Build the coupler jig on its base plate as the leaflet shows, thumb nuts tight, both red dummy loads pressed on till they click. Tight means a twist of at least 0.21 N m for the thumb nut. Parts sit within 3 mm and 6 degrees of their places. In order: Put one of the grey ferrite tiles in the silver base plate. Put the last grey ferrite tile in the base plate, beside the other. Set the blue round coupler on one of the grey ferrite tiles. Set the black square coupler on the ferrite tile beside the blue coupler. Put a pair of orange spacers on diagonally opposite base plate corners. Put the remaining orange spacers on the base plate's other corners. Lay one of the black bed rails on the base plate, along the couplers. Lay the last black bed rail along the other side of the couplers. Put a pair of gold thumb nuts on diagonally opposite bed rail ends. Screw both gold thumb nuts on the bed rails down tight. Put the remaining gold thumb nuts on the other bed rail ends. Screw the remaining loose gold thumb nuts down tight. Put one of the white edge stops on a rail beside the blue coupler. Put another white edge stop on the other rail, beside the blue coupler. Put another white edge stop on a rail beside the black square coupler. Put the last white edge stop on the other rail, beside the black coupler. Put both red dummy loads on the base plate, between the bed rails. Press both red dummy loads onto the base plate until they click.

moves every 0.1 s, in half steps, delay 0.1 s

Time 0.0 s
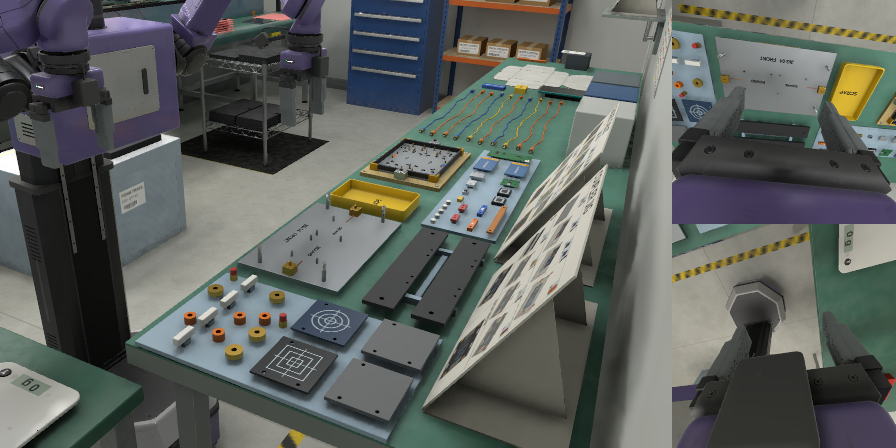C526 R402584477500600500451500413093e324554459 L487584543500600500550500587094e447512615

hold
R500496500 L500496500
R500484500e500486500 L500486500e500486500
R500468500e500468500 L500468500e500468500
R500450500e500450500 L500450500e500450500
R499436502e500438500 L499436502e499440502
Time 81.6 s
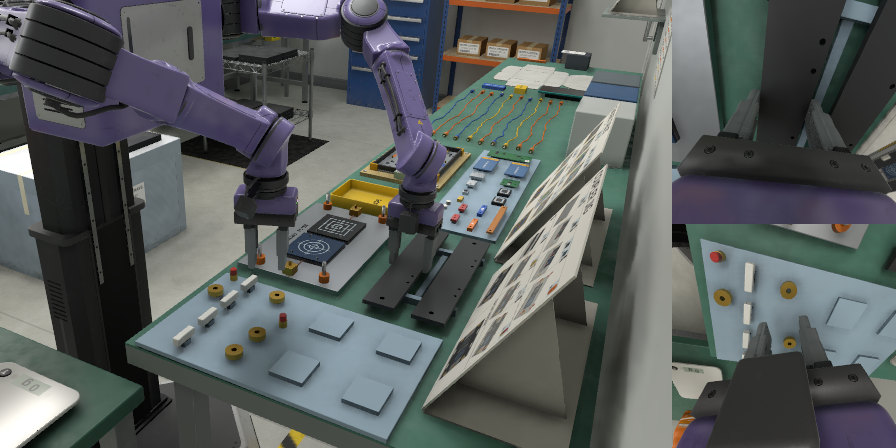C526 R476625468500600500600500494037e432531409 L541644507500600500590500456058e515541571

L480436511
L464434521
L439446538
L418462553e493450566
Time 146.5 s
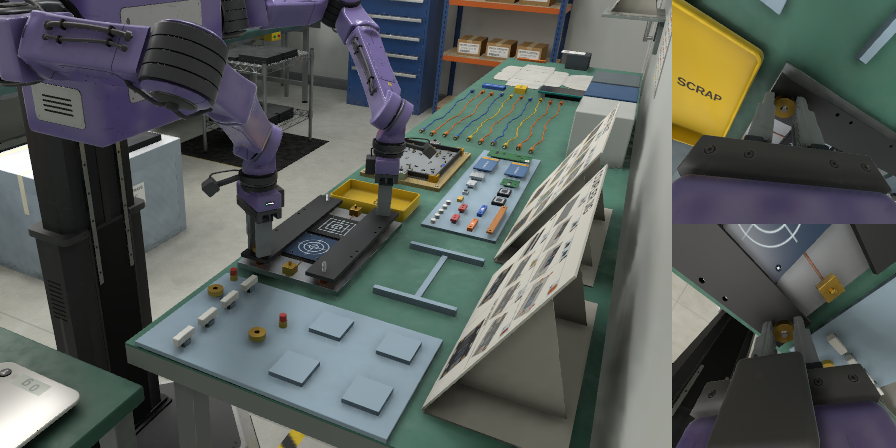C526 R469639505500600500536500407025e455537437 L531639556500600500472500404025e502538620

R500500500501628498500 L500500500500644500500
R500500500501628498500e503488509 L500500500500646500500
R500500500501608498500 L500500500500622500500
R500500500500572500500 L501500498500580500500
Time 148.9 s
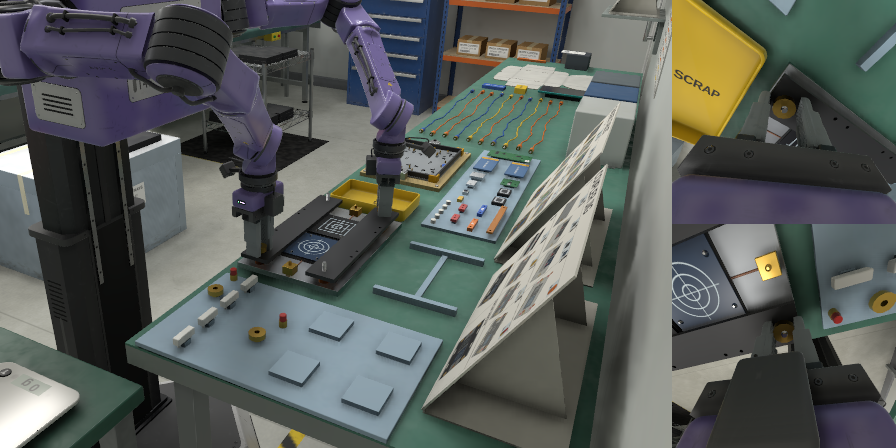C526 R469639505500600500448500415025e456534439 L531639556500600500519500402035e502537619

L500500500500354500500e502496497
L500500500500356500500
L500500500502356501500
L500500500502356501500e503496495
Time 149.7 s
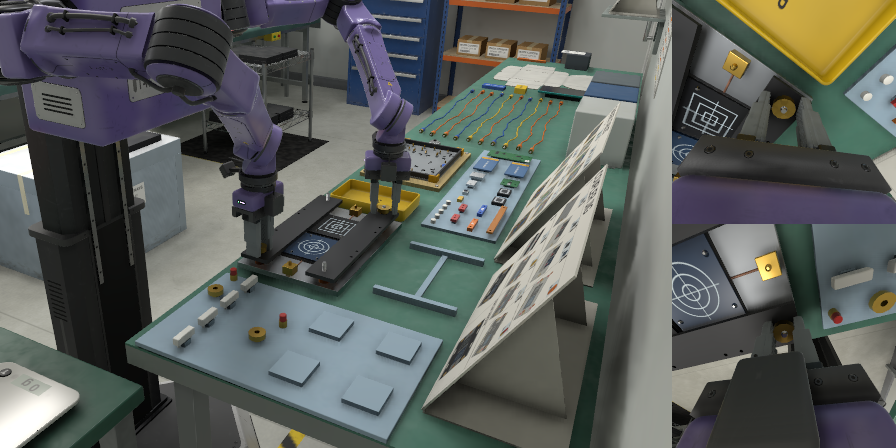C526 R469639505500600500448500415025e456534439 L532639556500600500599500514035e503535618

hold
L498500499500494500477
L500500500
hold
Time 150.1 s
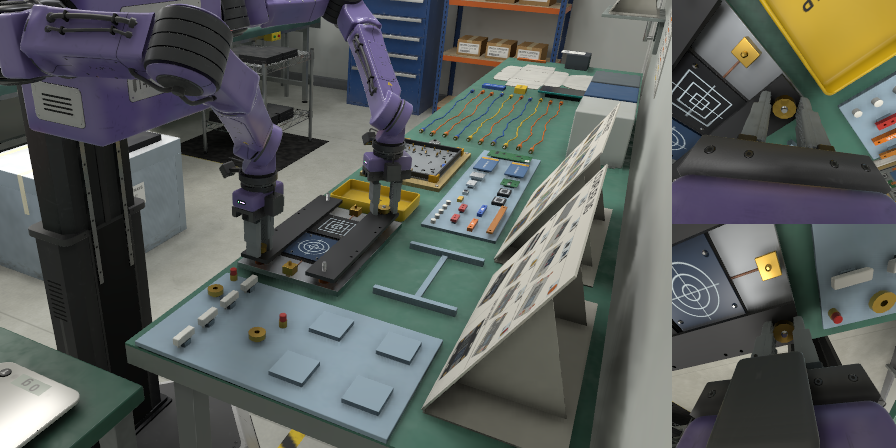C526 R469639505500600500448500415025e456534439 L531639556500600500597500524025e503535618

hold
R500500500500502500500 L500500500500506500500
R500500500500508500500 L500500500500542500500e498506503
R500500500500516500500 L500500500500584500500
R500500500500522500500 L500500500500618500500
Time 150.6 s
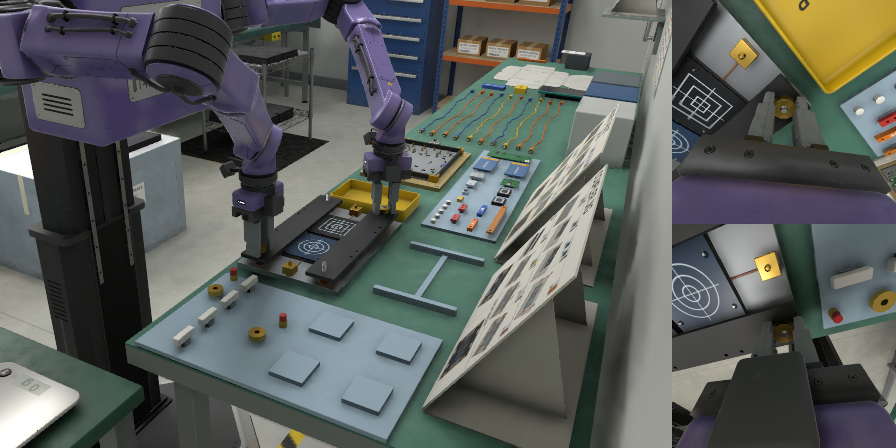C526 R469639505500600500445500417025e456534439 L531639556500600500600500508025e503535618

R500500500501524498500 L500500500500632500500e498510503
R500500500501526498500 L500500500500638500500
R500500500501526498500 L500500500500638500500
R500500500500526500500 L500500500500640500500e499508502
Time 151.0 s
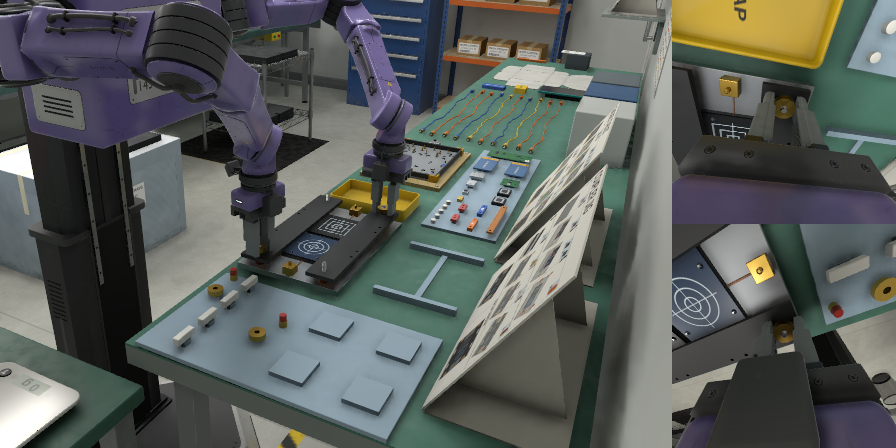C526 R469639505500600500434500425025e456534440 L531639556500600500580500440025e503536619

R500500500500526500500 L500500500500640500500
R500500500500526500500e499500494 L500500500500640500500
R500500500500524500510 L500500500500634500500e499510504
R500500500500518500500 L500500500500598500500
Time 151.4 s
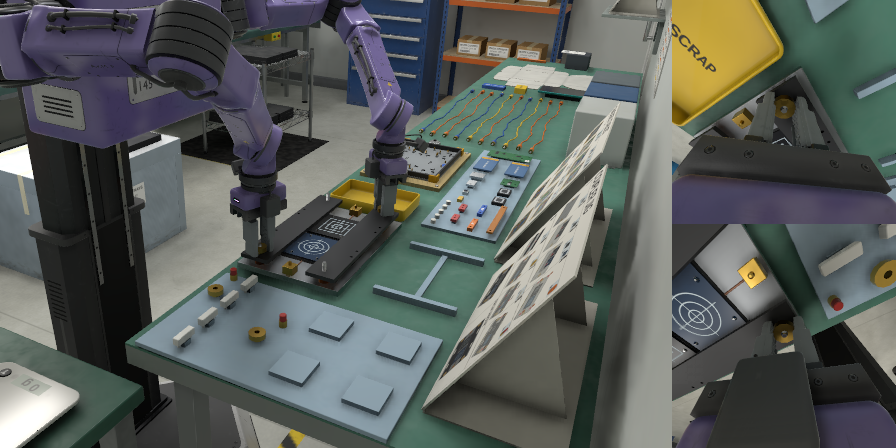C526 R469639505500600500424500435035e456533440 L531639556500600500517500402025e502537619

hold
L500500500500524500500
R500500500501494498500
R500500500500456500500e497510493
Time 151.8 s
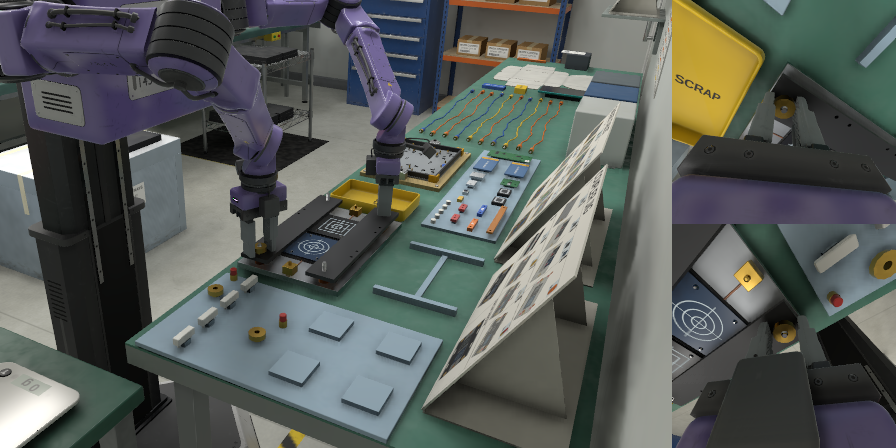C526 R469639505500600499422500438035e456533440 L532639556500600500494500400025e502538620

R500500500500414500500
R500500500500378500500e494518484
R500500500500370500500 Le501498498
R500500500500400500500
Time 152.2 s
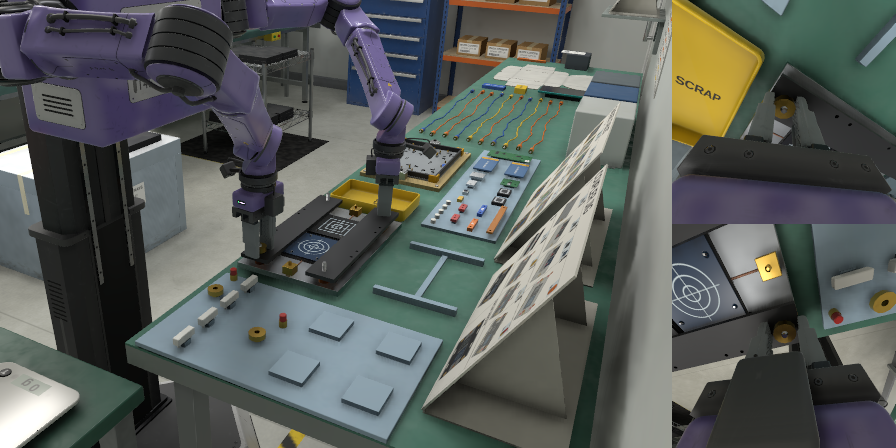C526 R469639505501600500463500407035e456535439 L532639556500600500493500400025e502539620

hold
R500500500
R500500500500494500477
hold
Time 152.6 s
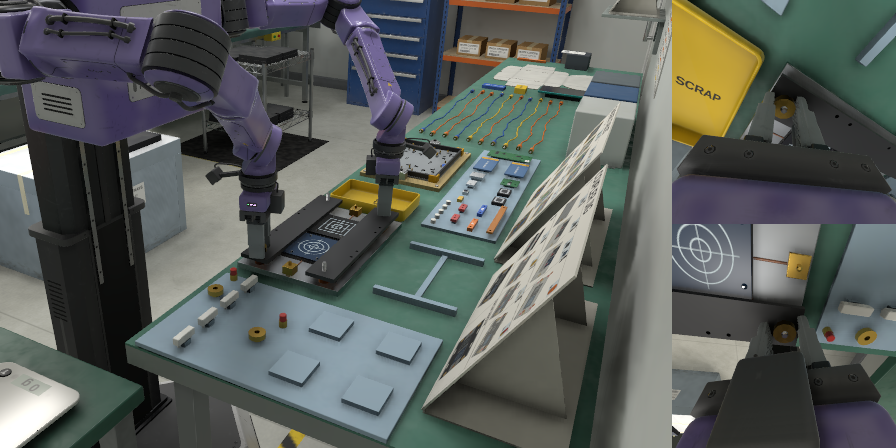C526 R469639505501600500488500401031e455536438 L532639556500600500493500400025e502538620

hold
hold
R500500500500506500500
R500500500500538500500e500500500
R500500500500570500500
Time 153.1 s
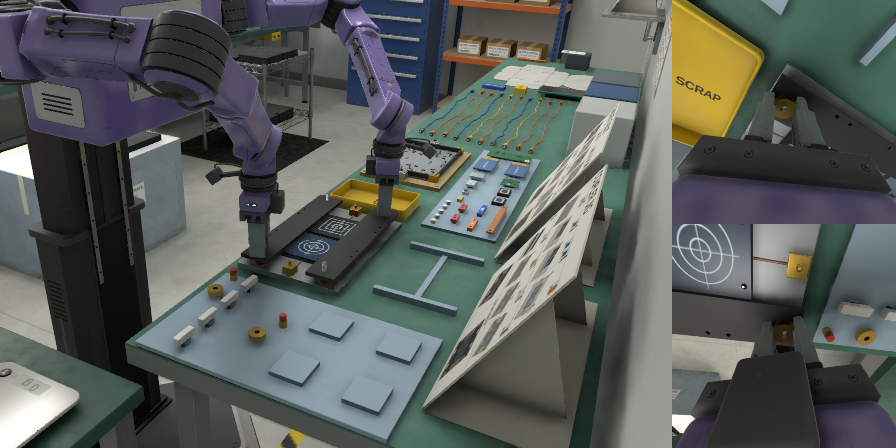C526 R469639505501600500484500401025e455536438 L532639556500600500493500400025e502538620

R500500500500570500500
hold
hold
hold
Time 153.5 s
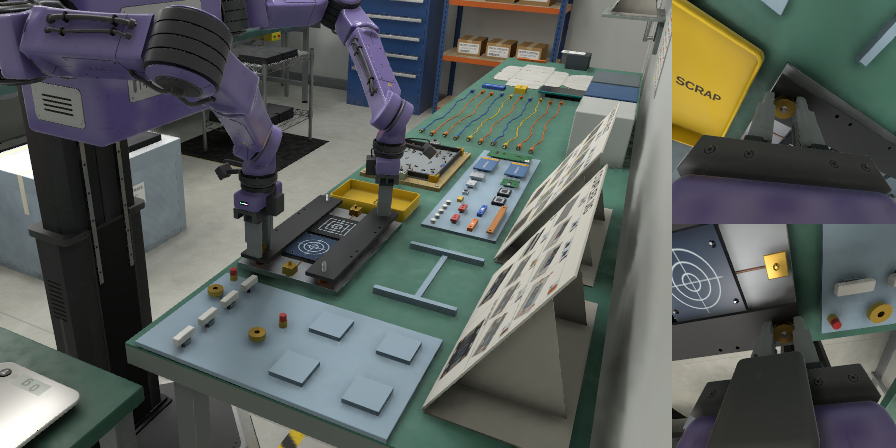C526 R469639505501600500456500410025e456535439 L532639556500600500493500400025e502538620

hold
hold
R500500500500526500500e499500497 L500500500500518500500
R500500500500548500500 L500500500500532500500
R500500500500548500500 L500500500501534498500
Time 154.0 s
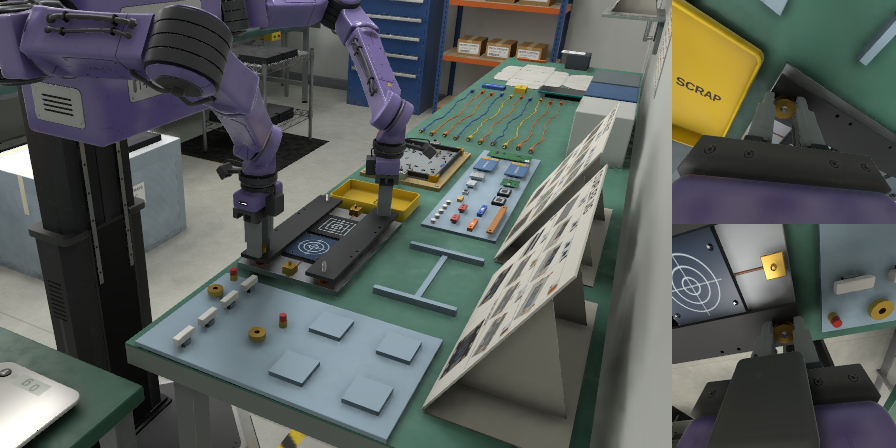C526 R469639505500600500447500415025e456535439 L532639556500600500487500401025e502538620

R500500500500532500500
L500500500500512500500
hold
hold
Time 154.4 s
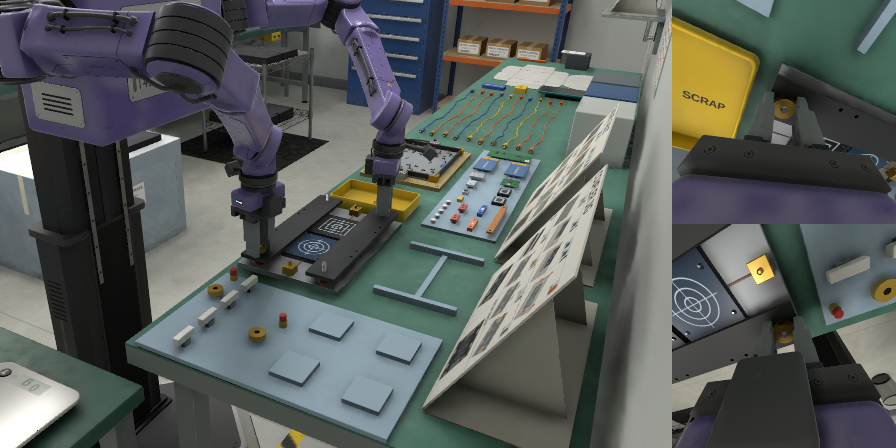C526 R469639505500600500437500422025e456534440 L532639556500600500478500402026e502538620

hold
hold
R500500500500502500515 L500500500500502500514
hold
hold
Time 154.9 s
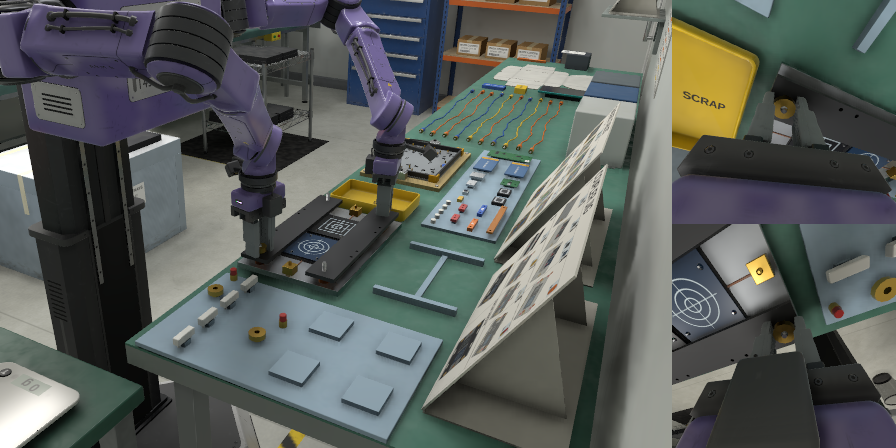C526 R469639505500600500436500423040e456534440 L532639556500600500477500403040e502538620

hold
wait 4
R500496500 L500496500
R500488500 L500488500
R499478494500496500500 L495478497500496500500
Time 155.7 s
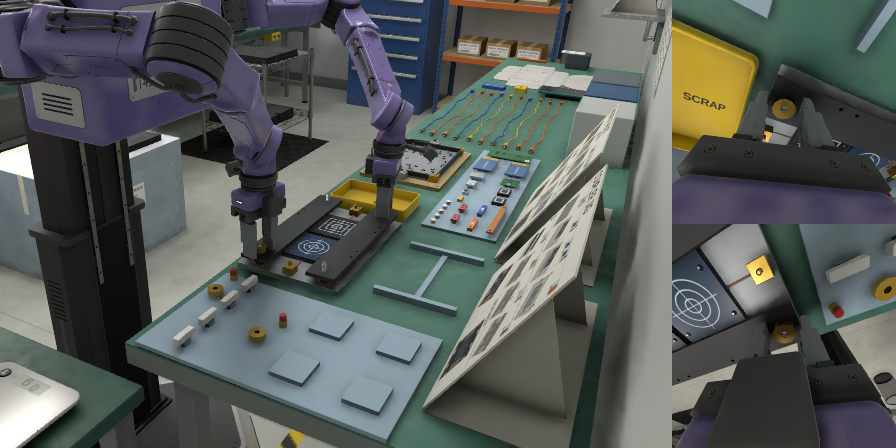C526 R469639505500600500436500423040e456534440 L532639556500600500477500403040e502538620

R500468486500488500500 L486468488500490500500
R503464468500472500500e480480459 L470462472500478500500
R504464445500450500500e469482442 L452464453500464500500
R508472418500428500500e455490418 L434472433500450500500
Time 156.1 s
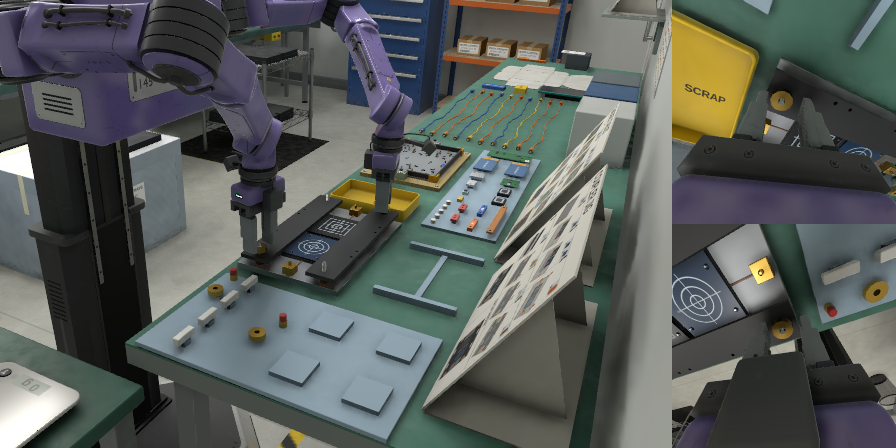C526 R469634503500600500443500418040e453530435 L529634554500600500483500401040e502536620

R511482393500408500500e441496403 L417484416500436500500
R511492379499394502500e431502399 L406492404500428500500
R514498371499388502500e421508399 L400498399500422500500
R513500368499384502500e417510409 L398500398500420500500
